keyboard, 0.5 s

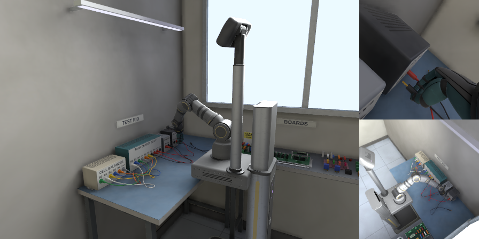R -15 572 1729, -15 99 2, 48 5 88, 6, tips 13 29 104, 16 48 105, 3 46 105. Base. Camera 625, 0 22 98, 100 2 0

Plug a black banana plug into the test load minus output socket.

> a11 f1 w6 x6
